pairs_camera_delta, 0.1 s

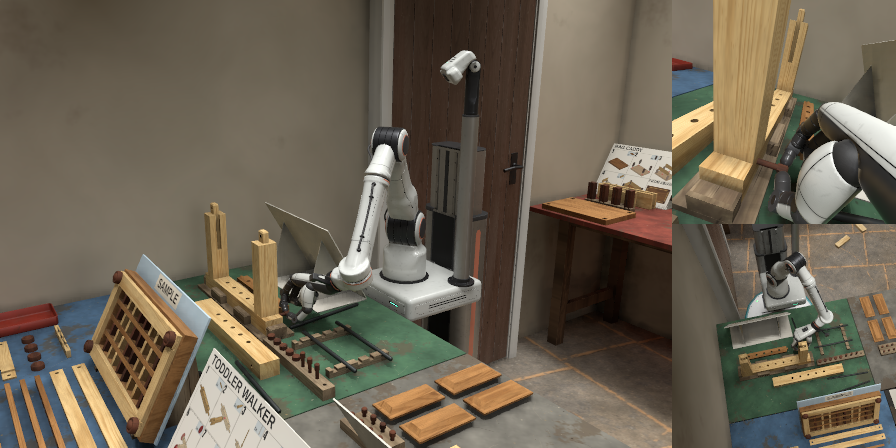R -150 278 1881, -49 84 24, -48 -49 73, 1, tips 24 50 154, 26 79 156, 9 64 89, -15 61 79, -31 60 72. Base. Camera 1595, 0 -96 -29

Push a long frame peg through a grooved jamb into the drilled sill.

position x=-5 y=+1 z=-3 rotation rx=+0.0 ry=-0.1 rz=+0.0 grip=-1 thumb thumb_x=+1 thumb_y=+6 thumb_z=-3 index index_x=+1 index_y=-5 index_z=-2 middle middle_x=+0 middle_y=-1 middle_z=+1 ring ring_x=+0 ring_y=+1 ring_z=+0 little little_x=+1 little_y=+0 little_z=+0 | base forward=+0 left=+0 turn_left=+0.0
